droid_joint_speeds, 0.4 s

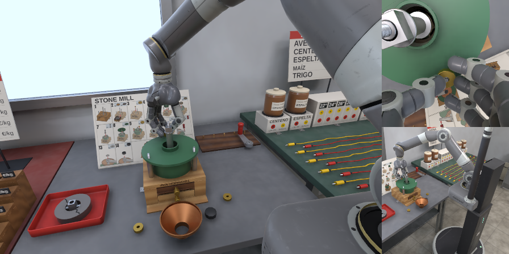R joints -20 40 14 81 -30 71 -45, 613 310 190, 0 0 -100, 47 88 0, 10, tips 0 -12 172, 30 12 175, 0 22 178, -30 10 175. Torso joints 770. Base. Camera -80 323 533, 89 -13 -44, -16 -99 -3

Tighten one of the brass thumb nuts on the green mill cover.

[-0.13, -0.02, -0.21, -0.01, 0.15, 0.00, 0.92, 0.83, 0.000, -0.043, 0.008, 0.000, 0.030, 0.005, 0.000, 0.032, 0.005, 0.000, 0.032, 0.005, 0.000, 0.000, 0.000, 0.000]
